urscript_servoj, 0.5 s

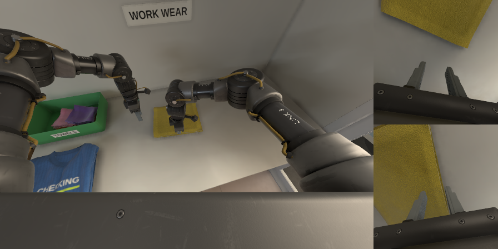R joints 81 -7 -105 75 -72 -12 74, 508 46 55, 13 2 -99, -98 -15 -13, 39. L joints 98 25 -127 82 -60 20 -105, 559 267 107, -13 -4 -99, -94 -31 14, 43. Torso joints 764. Base. Head 0 56. Camera 121 0 668, 56 0 -83, 0 -100 0
servoj([1.4131, -0.1297, -1.8297, 1.3101, -1.2618, -0.2125, 1.2903]) # right
rq_move(164) # right
servoj([1.7184, 0.4411, -2.2146, 1.4255, -1.0506, 0.3477, -1.8359]) # left
rq_move(156) # left
set_torso([0.764])
set_base([0.000, 0.000, 0.0000])
set_head([-0.0012, 0.9766])

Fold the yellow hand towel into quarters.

servoj([1.3591, -0.1384, -1.8640, 1.2487, -1.2108, -0.2372, 1.2399]) # right
rq_move(157) # right
servoj([1.7189, 0.4418, -2.2141, 1.4276, -1.0508, 0.3466, -1.8339]) # left
set_base([0.000, 0.000, 0.0001])
